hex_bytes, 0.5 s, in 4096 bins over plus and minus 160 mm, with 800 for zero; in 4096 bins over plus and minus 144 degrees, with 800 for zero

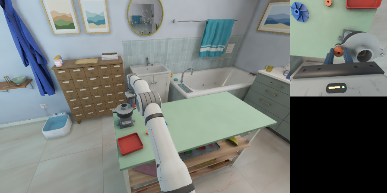R -88 598 783, 0 100 -1, -88 0 -48, 29. Camera 1598, 0 55 83, 100 0 0

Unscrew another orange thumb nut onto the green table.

8017F97FE8028026B4FF9
